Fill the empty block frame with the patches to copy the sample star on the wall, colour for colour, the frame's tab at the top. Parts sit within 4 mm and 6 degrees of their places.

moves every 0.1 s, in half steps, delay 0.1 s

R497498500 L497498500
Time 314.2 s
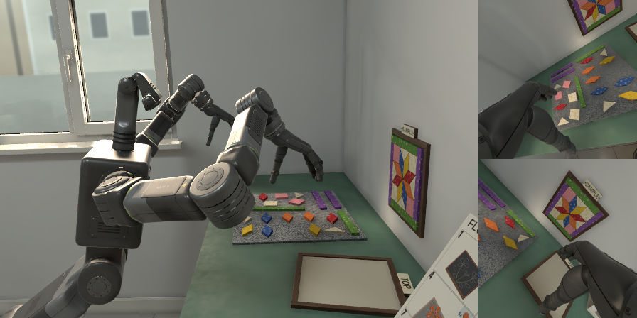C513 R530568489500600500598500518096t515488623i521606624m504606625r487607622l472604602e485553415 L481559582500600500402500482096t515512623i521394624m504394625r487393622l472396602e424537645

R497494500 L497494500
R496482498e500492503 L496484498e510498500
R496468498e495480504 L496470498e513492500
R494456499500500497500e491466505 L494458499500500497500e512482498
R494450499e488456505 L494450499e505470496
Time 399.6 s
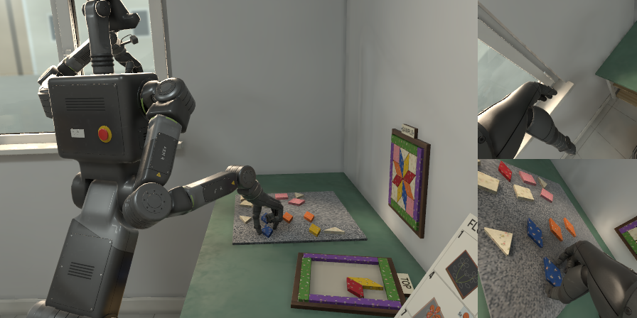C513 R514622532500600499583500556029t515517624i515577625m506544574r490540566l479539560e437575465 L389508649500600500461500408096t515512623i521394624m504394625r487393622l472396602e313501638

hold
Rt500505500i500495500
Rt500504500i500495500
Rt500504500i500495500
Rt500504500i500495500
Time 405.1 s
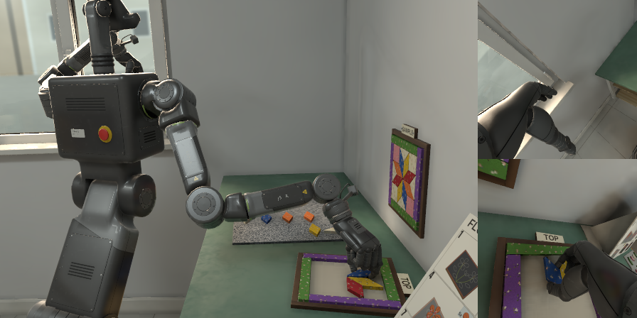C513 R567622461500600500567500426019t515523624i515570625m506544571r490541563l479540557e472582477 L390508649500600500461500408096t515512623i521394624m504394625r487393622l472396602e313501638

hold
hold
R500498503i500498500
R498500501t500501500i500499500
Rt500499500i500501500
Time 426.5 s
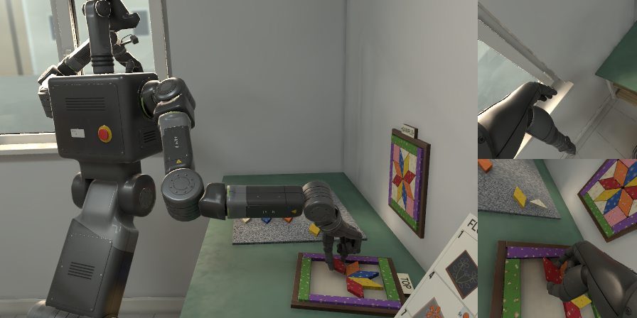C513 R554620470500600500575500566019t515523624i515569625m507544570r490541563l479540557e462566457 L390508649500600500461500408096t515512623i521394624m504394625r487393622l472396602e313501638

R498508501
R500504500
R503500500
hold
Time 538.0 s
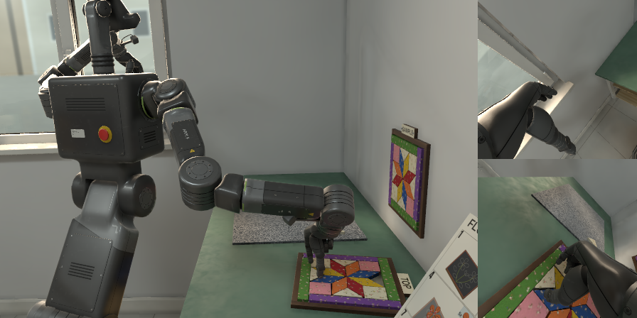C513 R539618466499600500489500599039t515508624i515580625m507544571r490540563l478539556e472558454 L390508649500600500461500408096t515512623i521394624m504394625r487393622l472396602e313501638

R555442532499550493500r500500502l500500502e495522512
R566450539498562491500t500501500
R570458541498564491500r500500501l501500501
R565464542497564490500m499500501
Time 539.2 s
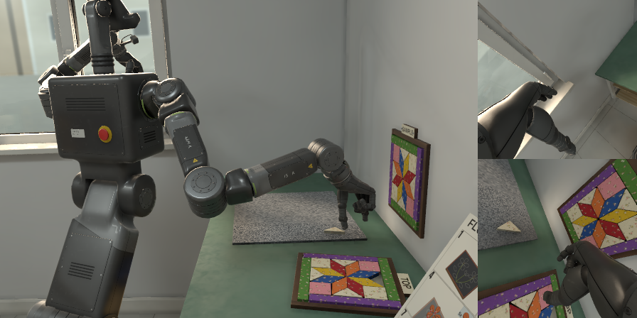C513 R571599489507599486588501547045t515506624i515588625m506544574r490540566l479539559e476568463 L390508649500600500461500408096t515512623i521394624m504394625r487393622l472396602e313501638

R525494565490564498500e553530558
R517498569490564498500
R510502572490564498500
R500510575490564500500
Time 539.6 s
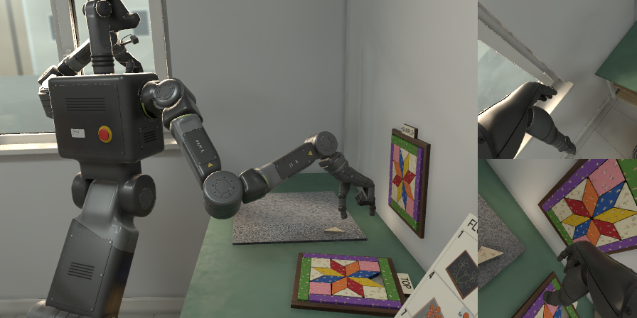C513 R575598499502598479599501512045t515506624i515588625m506544574r490540566l479539559e484572471 L390508649500600500461500408096t515512623i521394624m504394625r487393622l472396602e313501638

R492516579490564500500
R480528583491564502500
R473540584491562502500
R471552575493552504500
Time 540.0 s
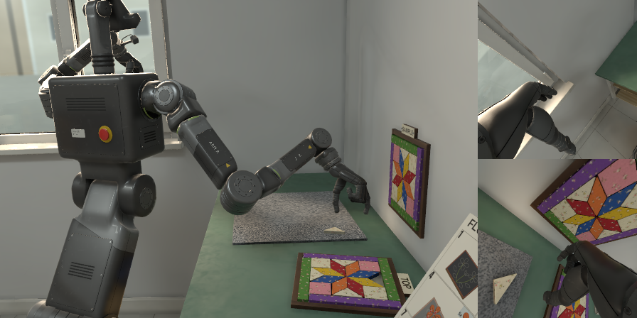C513 R574602514491596475595501469045t515506624i515588625m506544574r490540566l479539559e495576487 L390508649500600500461500408096t515512623i521394624m504394625r487393622l472396602e313501638

R474556557494538502500
R481552536497522503500
R487544519498510501500
R492530506500504500500
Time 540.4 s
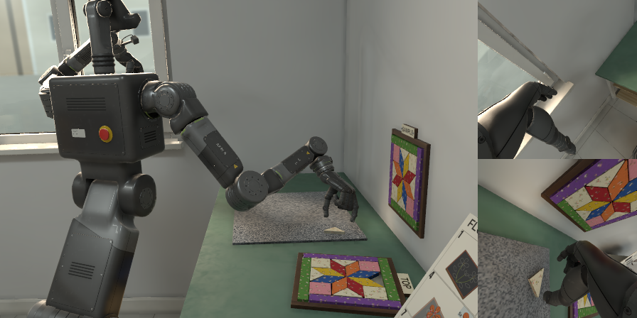C513 R569612526483595474583500444045t515506624i515588625m506544574r490540566l479539559e497580501 L390509649500600500461500408096t515512623i521394624m504394625r487393622l472396602e313501638

R497520503
hold
hold
hold
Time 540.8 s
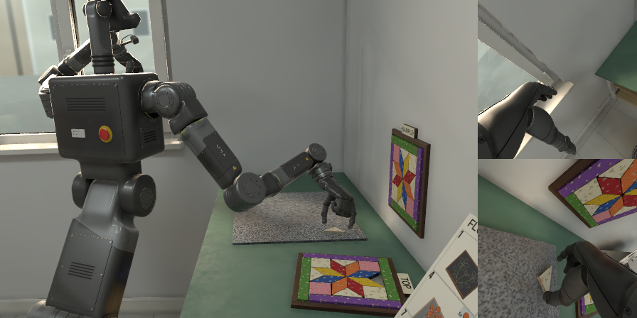C513 R568617527482595475582500442045t515506624i515588625m506544574r490540566l479539559e496582503 L390508649500600500461500408096t515512623i521394624m504394625r487393622l472396602e313501638

hold
hold
R499498498e502496493
R497498497
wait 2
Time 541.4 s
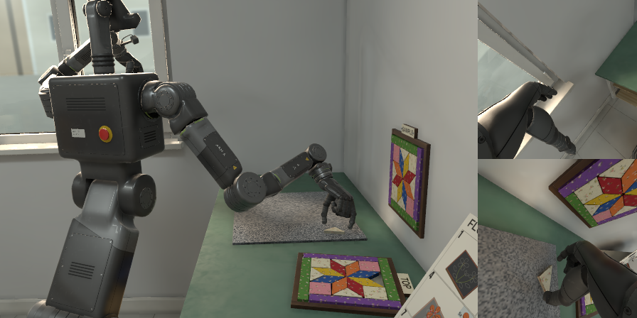C513 R568617526482595475582500443045t515506624i515588625m506544574r490540566l479539559e496581502 L390508649500600500461500408096t515512623i521394624m504394625r487393622l472396602e313501638

hold
R498506501t500502500i500497500
R500516500t500504500i500495500
R500522500
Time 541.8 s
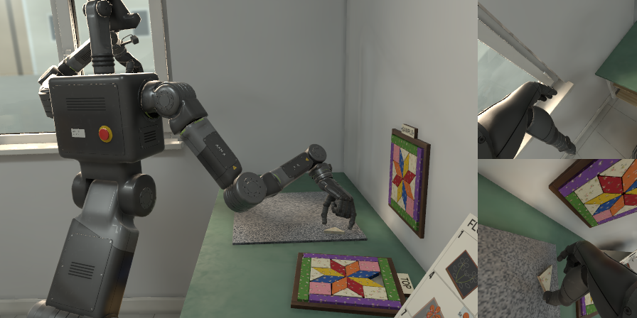C513 R568618526482595475582500443043t515506624i515586625m506544574r490540566l479539559e496581502 L390508649500600500461500408096t515512623i521394624m504394625r487393622l472396602e313501638

R500520500t500504500i500495500
R498512501t500504500i500495500
Rt500504500i500495500
Rt500504500i500495500
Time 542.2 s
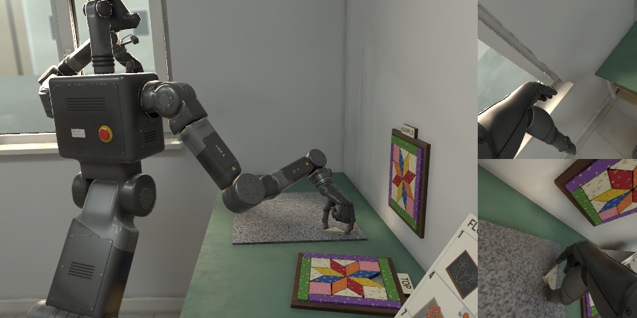C513 R568622526482595475582500443035t515511624i515580625m506544574r490540566l479539559e495582503 L390508649500600500461500408096t515512623i521394624m504394625r487393622l472396602e313501638

Rt501503500i500495500
Rt501504500i500495500
Rt500502500i500497500m500500499
Rm500500498r500500498l500500499
Rm500500497l500500498
Rt500504500i500496500r500501498
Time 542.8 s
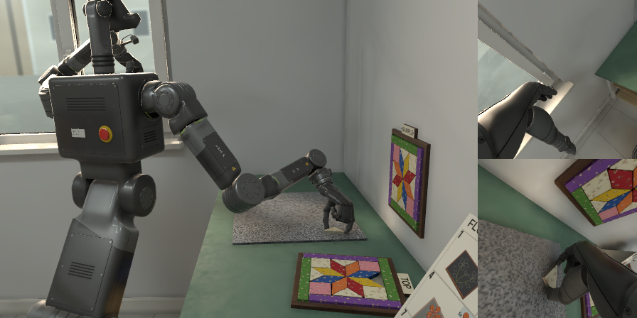C513 R568622526482595475582500443032t515513625i515577626m506544572r490540564l479539558e495582503 L390508649500600500461500408096t515512623i521394624m504394625r487393622l472396602e313501638

R500496500r500501498
R500490500
R499480498501498502500
R498466488498490501500
R500458472498480501500
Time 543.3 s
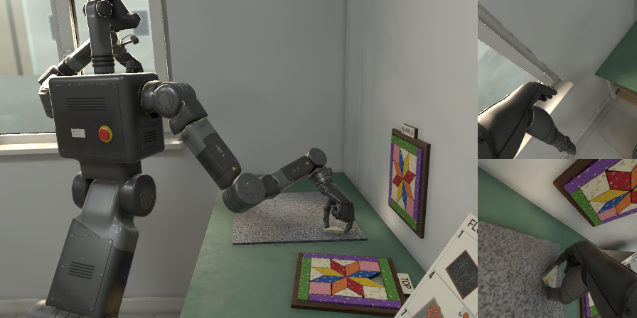C513 R568620526482595475582501443031t515513625i515576626m506543571r490541563l479539557e496582502 L390508649500600500461500408096t515512623i521394624m504394625r487393622l472396602e313501638

R503460443496462501500
R504466419496446501500
R505474405494436499500
R504480404494434499500
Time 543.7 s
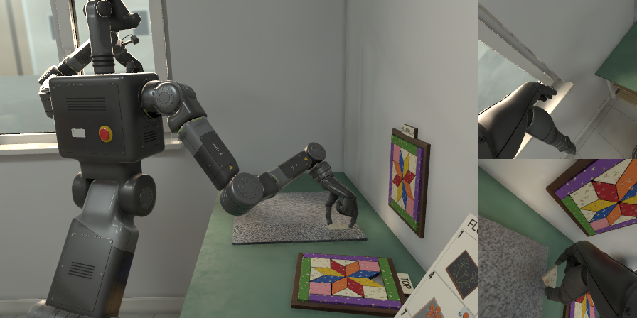C513 R569613516487594469593500463031t515513625i515576626m506543571r490541563l479539557e493579489 L390509649500600500461500408096t515512623i521394624m504394625r487393622l472396602e313501638

R504486404493436498500e439452387
R504488404495436497500
R504494404495434497500
R504496404495434497500
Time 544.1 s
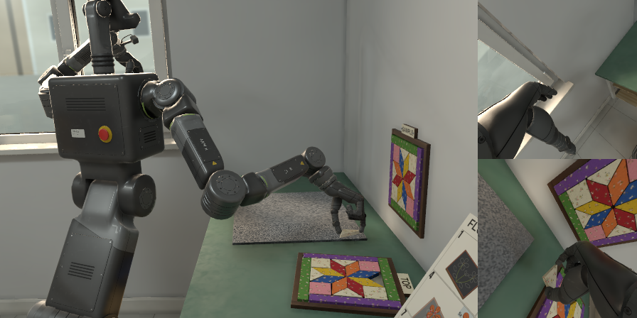C513 R571611497503593463600499506031t515513625i515576626m506543571r490541563l479539557e481570467 L390508649500600500461500408096t515512623i521394624m504394625r487393622l472396602e313501638

R503500402495434497500e441444434
R504502404496436495500e449452451
R505506411498442494500e464452460
R505508421498448494500e483454470
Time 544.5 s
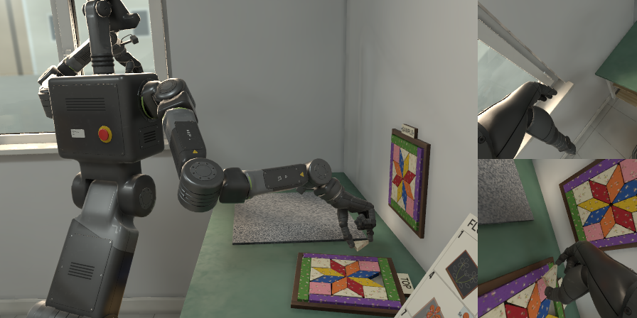C513 R572611478521592466587498549031t515513625i515576626m506543571r490541563l479539557e470559454 L390508649500600500461500408096t515512623i521394624m504394625r487393622l472396602e313501638

R504510429498452494500e496464480
R504512435499458496500e502492496
R504518442499462496500e506524513
R503522456499468496500e507546528
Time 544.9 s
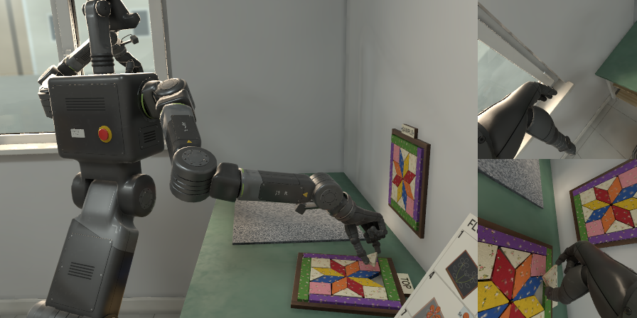C513 R574613464534590473568497574031t515513625i515576626m506543571r490541563l479539557e468552449 L390508649500600500461500408096t515512623i521394624m504394625r487393622l472396602e313501638

R501522473499476496500e508546529
R498520488499486498500e508532522
R497514497e506514511
hold
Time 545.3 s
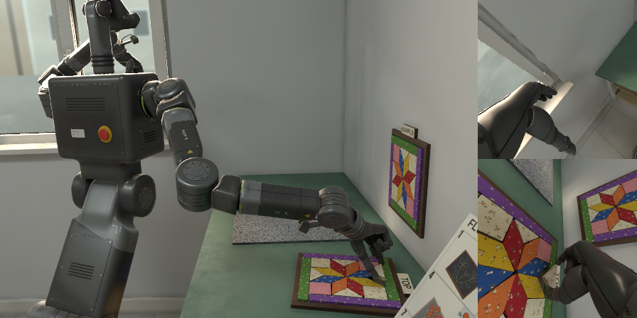C513 R575617457540589480554495584031t515513625i515576626m506543571r490541563l479539557e470560454 L390508649500600500461500408096t515512623i521394624m504394625r487393622l472396602e313501638

hold
hold
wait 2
R501498504
hold
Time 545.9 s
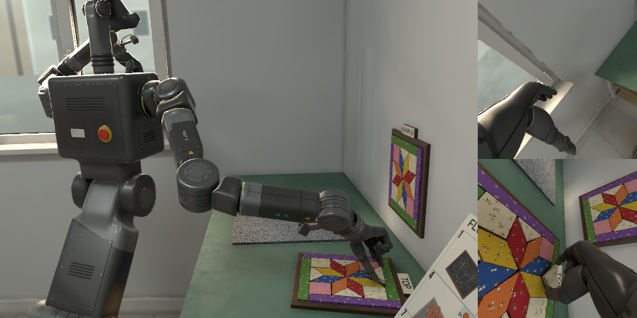C513 R575618457540589479554495584031t515513625i515576626m506543571r490541563l479539557e470560455 L390508649500600500461500408096t515512623i521394624m504394625r487393622l472396602e313501638

hold
hold
R501496504502504499500
R502498506503506497500
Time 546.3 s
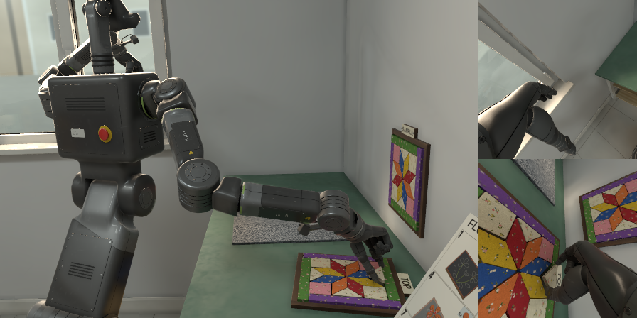C513 R575618457540589479554495584031t515513625i515576626m506543571r490541563l479539557e470560455 L390508649500600500461500408096t515512623i521394624m504394625r487393622l472396602e313501638

R499504506
R498508504
hold
R497500503501502502500
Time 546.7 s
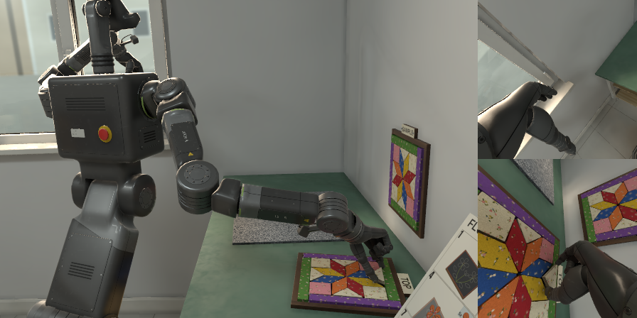C513 R575620458540589480556494583031t515513625i515576626m506543571r490541563l479539557e470561455 L390508649500600500461500408096t515512623i521394624m504394625r487393622l472396602e313501638

R497498503501502507500
R500500503503500513500
R504500502504500520500
R506500501506500523500
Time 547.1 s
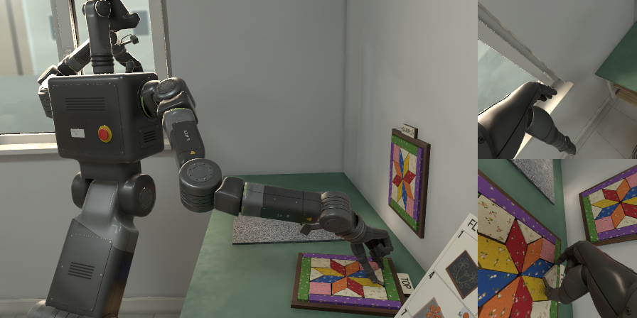C513 R575620458535592481557496582032t514513625i515576626m506543571r490541563l479539557e471560455 L390508649500600500461500408096t515512623i521394624m504394625r487393622l472396602e313501638

R506498501504500517500
hold
hold
hold
